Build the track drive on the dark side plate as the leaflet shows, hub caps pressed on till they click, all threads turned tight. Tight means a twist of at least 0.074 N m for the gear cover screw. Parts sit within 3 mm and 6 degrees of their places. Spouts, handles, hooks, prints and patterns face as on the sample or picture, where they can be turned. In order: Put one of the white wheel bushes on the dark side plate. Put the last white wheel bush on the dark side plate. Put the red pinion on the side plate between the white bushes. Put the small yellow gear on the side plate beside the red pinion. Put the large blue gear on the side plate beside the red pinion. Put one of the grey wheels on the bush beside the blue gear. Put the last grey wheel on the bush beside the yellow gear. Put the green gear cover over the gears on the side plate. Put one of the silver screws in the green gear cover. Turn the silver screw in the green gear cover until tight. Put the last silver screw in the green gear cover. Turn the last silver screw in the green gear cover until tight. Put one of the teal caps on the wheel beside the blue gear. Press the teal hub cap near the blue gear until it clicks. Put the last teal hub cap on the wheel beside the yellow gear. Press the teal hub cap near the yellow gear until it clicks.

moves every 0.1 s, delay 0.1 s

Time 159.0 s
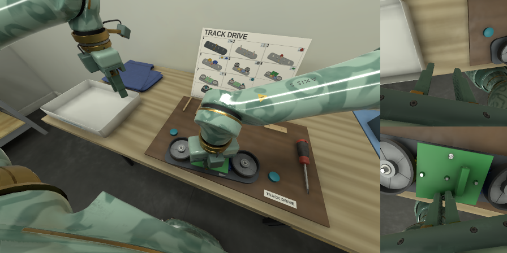C551 R514593289501600501600499501007e580512276 L446560333501600500572499431035e384523300

R501500500500561500500
R501500500500562500500
R501500500501561500500
R501500500501561500500
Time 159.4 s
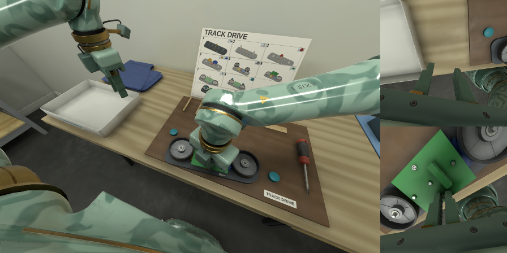C551 R514593289501600501565500424007e582516277 L446560333501600500572499431035e384523300

R500500500500561500500
R500500500500561501500
R500500500500561501500
R500500500500561500500
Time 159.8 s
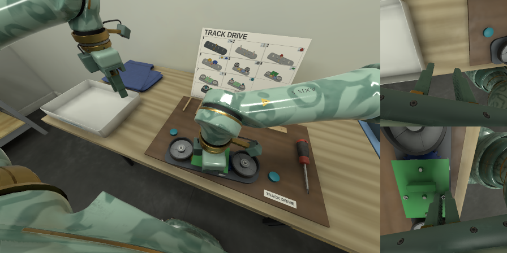C551 R514593289500600501483501401007e583521278 L446560333501600500572499431035e384523300

R500500500500561500500e502517502
R500500500500561500500
R500500500500561500500
R500500500500562500500
